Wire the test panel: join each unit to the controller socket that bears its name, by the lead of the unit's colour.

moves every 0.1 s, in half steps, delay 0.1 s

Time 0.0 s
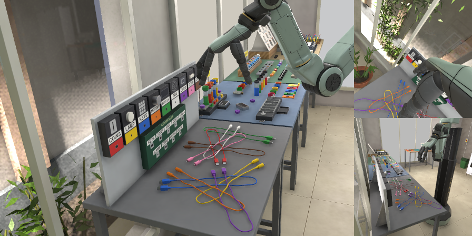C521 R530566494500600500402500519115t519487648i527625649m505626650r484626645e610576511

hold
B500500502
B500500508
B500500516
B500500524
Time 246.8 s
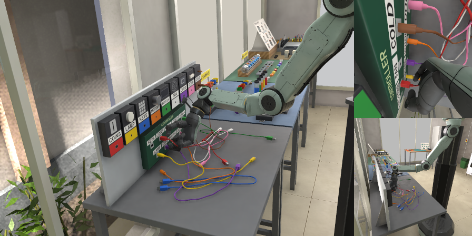C521 R477645563419506441510599497016t522532628i523581630m508552593r486548580e580598531

R506500501507500505500
R511500501517500512500m500500501
R521500503519500513500i499500500r500500499
R534496506509500508500m500501498
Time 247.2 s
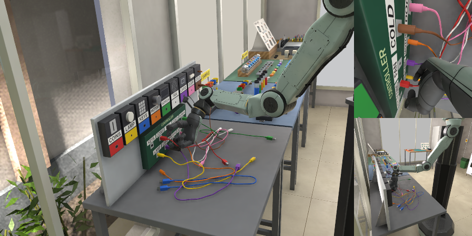C521 R478646563419507442506600503016t522532628i523581630m508553594r486548580e582600529

R542486507i499499500m500501497
R543474506m500500498
R541460500i500499500m501499498
R539446491500498500500
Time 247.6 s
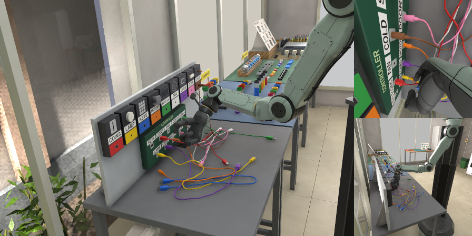C521 R487642565419507442503600507016t522532628i523581630m508553592r486548579e590604524

R536438484507494496500m500500498
R531438475518490493500
R524448463528484490500
R514464447538476487500
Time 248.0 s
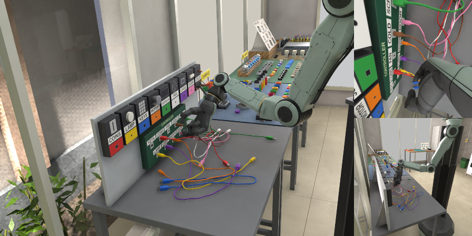C521 R494630561421513440506599514016t522532628i523580630m508553590r486548579e593606521

R499484436547472485500
R482502432551472486500
R471514430552472491500t500501500
R468524430552472494500
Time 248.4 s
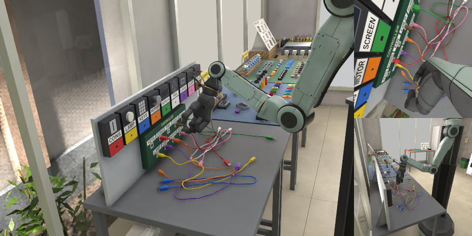C521 R495627548436543437510587548016t522532628i523580630m508553589r486548579e591608513

R469534437551472496500
R474546446551472499500
R478558458552474504500
R483568470552474506500
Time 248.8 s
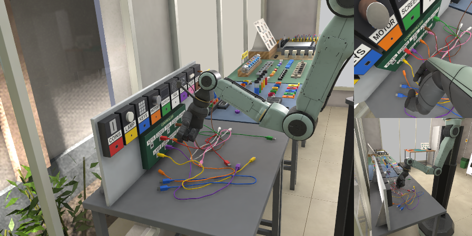C521 R488638534452572449496556583015t522533628i523580630m508553589r486548579e595611500

R485576479552474509500
R484578484551474512500
R483576488547476513500
R484570493540478514500
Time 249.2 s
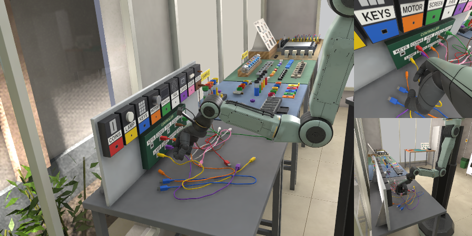C521 R485653530456584468478524594015t522533628i523580630m508553589r486548579e602613495

R489558496529484513500
R495540497515492509500
R499520498
R501508502
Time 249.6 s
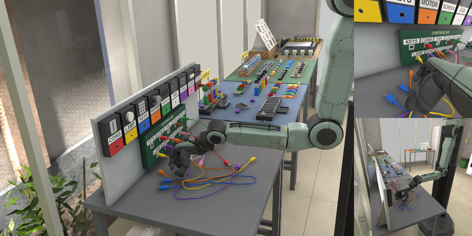C521 R482665529452586482464500593015t522533628i523580630m508553589r486548579e607614493

hold
hold
hold
hold
R493502498500504500500t500501500i500499500
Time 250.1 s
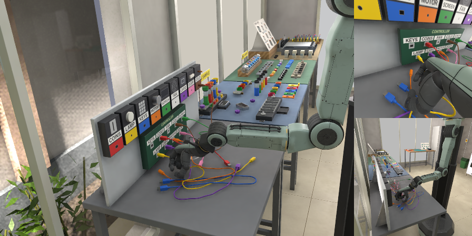C521 R482666530452586482465500593015t522533628i523580630m508553589r486548579e608614493

R485502494497510500500
R474506490497516500500t500504499i500496499m500500497r500501498
R467510488497520500500t499500500i500499500m500500501r500500501
R475518492496516498500t500502500i500498500m500499500r500500499
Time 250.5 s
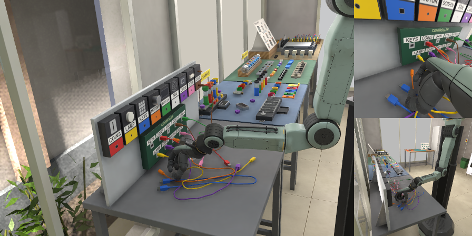C521 R479667529451585484471501596012t522534628i523579630m508553588r486549579e604613493

R485524494497510500500t500499501i500501501m500500502r500500501
R495526497
R499520498
R502514499
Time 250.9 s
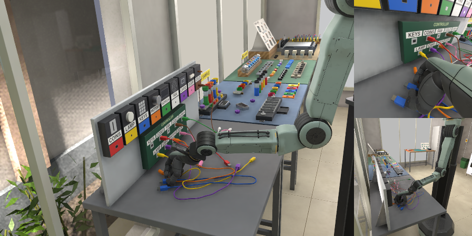C521 R475672527450585487480503598012t522534629i523579631m508552590r486549580e598612493

R502510499r500499500
hold
hold
Rr501500500
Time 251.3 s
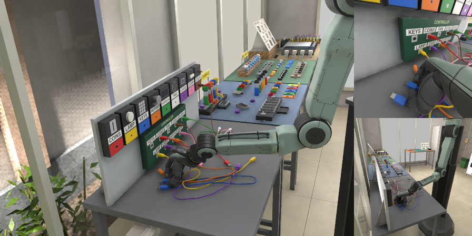C521 R475673527450585487479503598013t522534629i523579631m508552590r486548580e598612493

hold
Ri500500499
hold
Rt500500499
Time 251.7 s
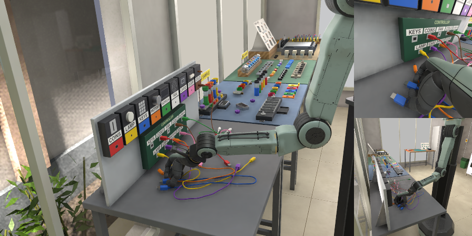C521 R475673527450585487479503598013t522534629i523579631m508552590r487548580e598612493

Ri499500500
hold
hold
Rt500503501i500497501
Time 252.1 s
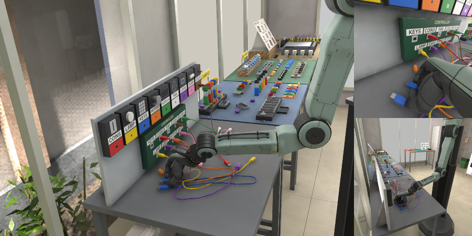C521 R475673527450586487479503598012t522534628i523579630m508553590r487548580e598612493

Rt500504501i500496501
Ri501495500
Rt500503500i501494500
Ri501494500
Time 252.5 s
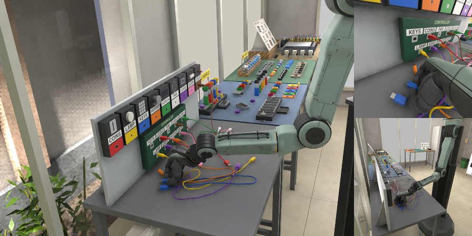C521 R475673527450586487479503598007t522537629i524574631m508552590r487548580e598612493

Rt500502500i500495500
Rt500501498i500496498m500500499r500500499
Rt501510495i502489494m500500497r500500497
Rt502517492i504483491m500500496r500500496
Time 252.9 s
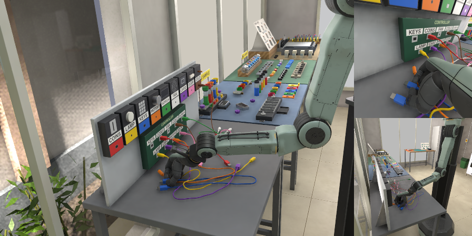C521 R475673527450585487479503598004t522538629i524571631m508552590r487549580e598612493

Rt502518492i504483490m500500496
Ri504482490m500500496r500500496
Rt502518491m500500496
Ri504482489m500500496r500500497
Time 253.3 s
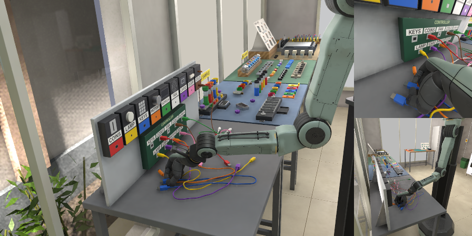C521 R475673527450585487479503598002t522539628i524569631m508553584r487549576e598612493

Rm500500496r500500497
hold
R502502499m500500497r500501497
R502496499
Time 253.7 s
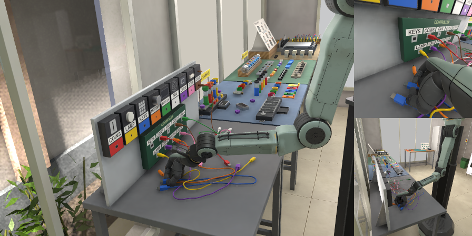C521 R475673527450585487479503598002t522539628i524569631m508553579r487549572e598612493

R502480499t503519491m500501497r500501497
R502464499500502500500
R506442501502510499500i504481489r500501497
R514424501503522497500
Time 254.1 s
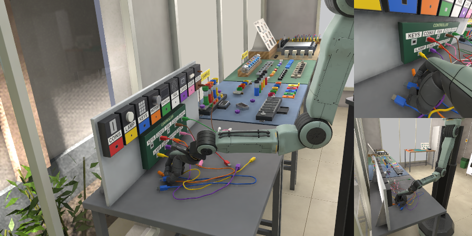C521 R475669527450585487480503598003t522540628i524569631m508554576r486551569e599612493

R522412505503532497500
R528406508503542497500
R522412521503548495500
R510430541503548495500
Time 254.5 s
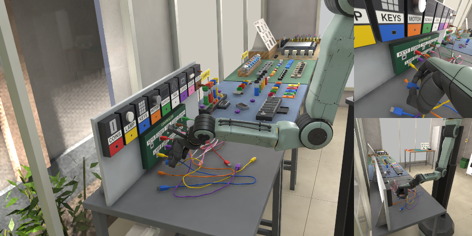C521 R480651529449586501503501600003t521540628i524569632m508554576r486551568e597612492

R489460559503546495500
R471496568502544493500
R461516560502536493500
R463522543502522496500
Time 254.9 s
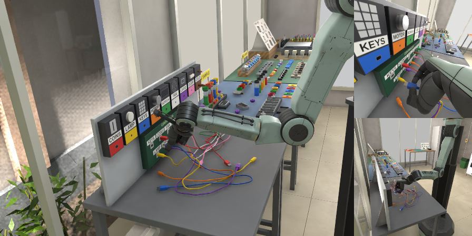C521 R479642541456588519538499593003t521540628i524569632m508554576r486551568e581607494

R472516526502512499500
R482508512
R489502506
hold
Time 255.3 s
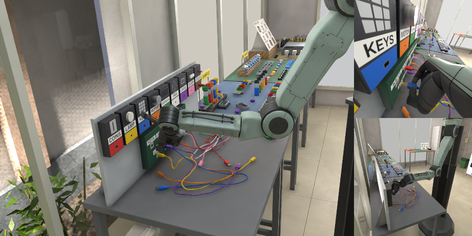C521 R472646548461589525548497588003t521540628i524569632m508554576r486551568e569602496

hold
hold
hold
R496500501
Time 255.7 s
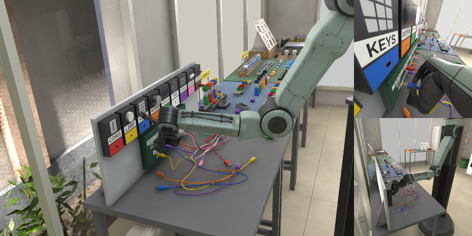C521 R472646549460588524548497588003t521540628i524569632m508554576r486551568e569602496

R490500503
R485500504
R484500506498500501500
R487500506
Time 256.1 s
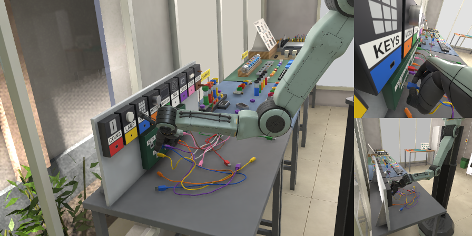C521 R470646549460588525548497588003t521540628i524569632m508554576r486551568e567601496

R489498506
R493500504
R494500502
hold
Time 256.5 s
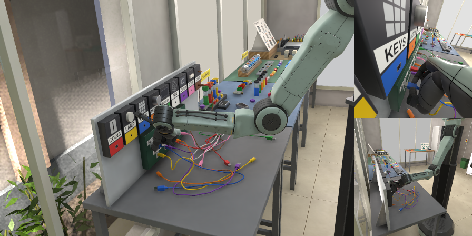C521 R468646550460588524548498588003t521540628i524569632m508554576r486551568e565599497

hold
hold
hold
R497500500
R494502502501500502500t505527485i506474481
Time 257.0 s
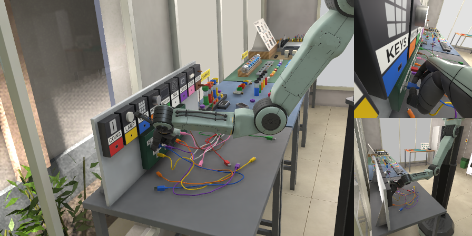C521 R467646550460588524548498588003t521540628i524569632m508554576r486551568e565599497

R491502502504502505500t505531481i507470477
R488500502504502505500
R486500501502502506500t506531480i507469476
R484500503
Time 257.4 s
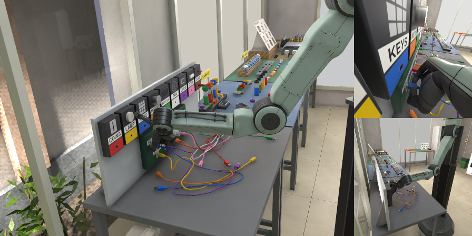C521 R466646551458587526549498587002t520541628i524570632m508554576r486551568e564599497

R481500502503500503500
R477500503
R481500502
R481500502
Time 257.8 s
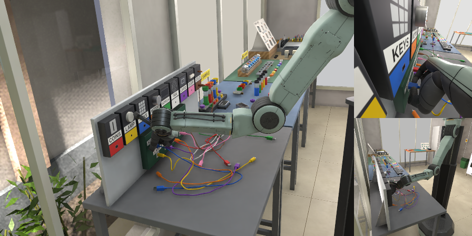C521 R465646551456585528550497586001t519542628i524571633m508554576r486551568e562598497

hold
hold
R484500503t507526484i507470478
R488500502t507523487i506474482m500501499r500501499
R494500502t506519490i505477485m500501498r500501498
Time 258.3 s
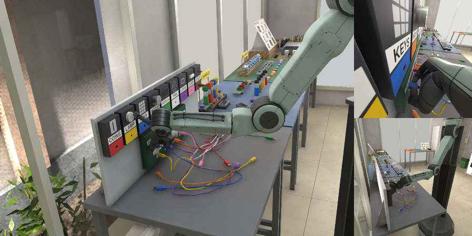C521 R465646551456585528550497586001t519542628i524571633m508554576r486551568e562598497

R500500500t505515493i504481489
R503500500500500500500t505511495i503485491
R504500499t504509496i503487493m500500501r500500501
R504500499t503509496i502488493
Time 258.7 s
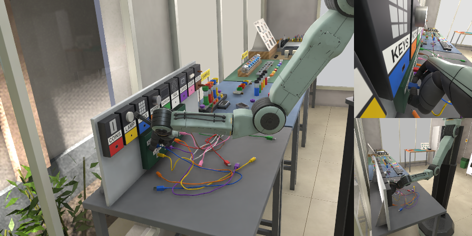C521 R465646551456585528550498587002t520541628i524570632m508555574r486552566e564599497

Rt503508497i502489494
Rt502508497i502490495
Rt502508497i502491495
Rt502507497
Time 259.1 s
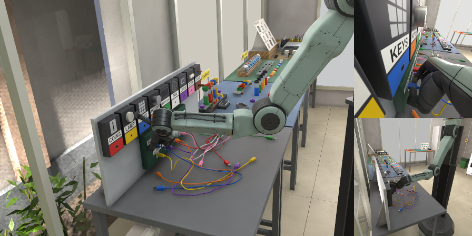C521 R465646551456585528550498587003t521540629i524569632m508555575r486552567e564599497

hold
Rt501504499i501495498
Rt500501500i500499500
Rt500499500i500501500
hold
Ri500501499
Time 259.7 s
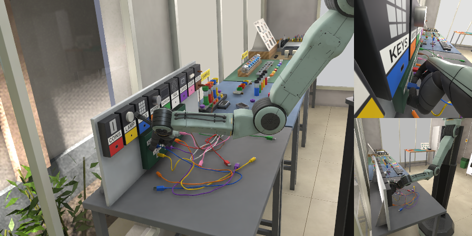C521 R465646551456585528550497587006t521538629i525571633m508555575r486552567e564599497

Rt500499500i500501500
Rt500495500i500505500
Rt501491500i499509499m500499506r500498505
Rt501494500i499507498m500499507r500498506
R500500500t501499500m500500507r500499506
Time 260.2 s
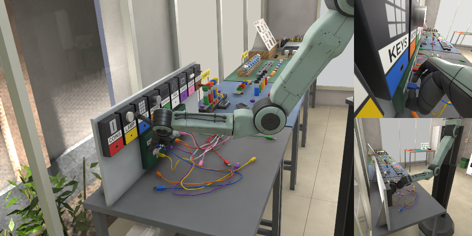C521 R465646551456585528550497587015t521531629i524578632m508554579r486551570e564599497

Rt500502500i499500499m500500507r500499506
Rt500503500m500499506r500499506
R502498499m500499505r500498505
R507494496
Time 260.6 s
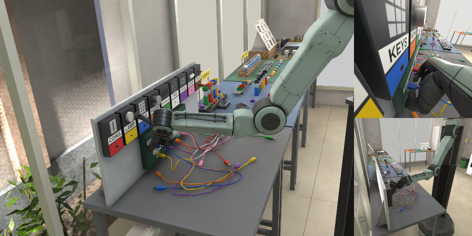C521 R465646551456585528550498587014t522533629i523579630m508553587r487549578e564599497

R515488493
R527480488m500500501
R542474491500504500500
R560470500500510500500
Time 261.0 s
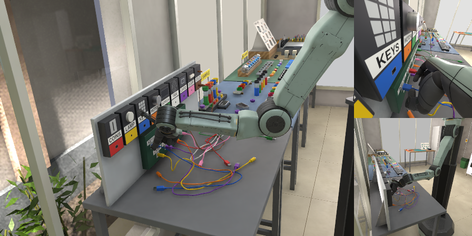C521 R472642549456585528551498586013t522534629i523579630m508553589r487548579e570602496

R574474514500518500500
R585482531499526498500
R589486546499532498500
R587490555500534500500
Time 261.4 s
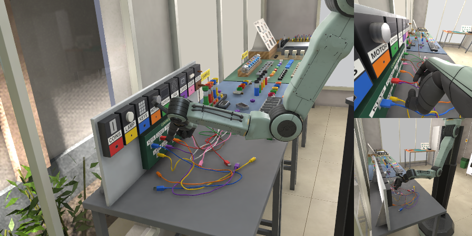C521 R490637556462586535565498576013t522534629i523579630m508553590r487548579e578606497

R580492566500534500500
R568492579499534498500
R557490591499534498500
R550492596499534498500
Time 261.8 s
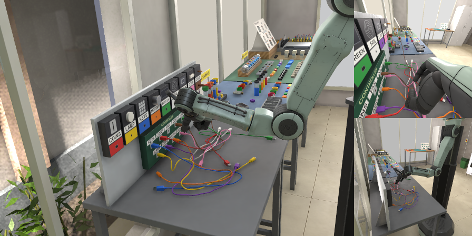C521 R504635570470586541580499560013t522534629i523579630m508553590r487548579e580607500

R549494597500532500500
R552494595502532499500
R558494589502534499500
R564494584500534500500
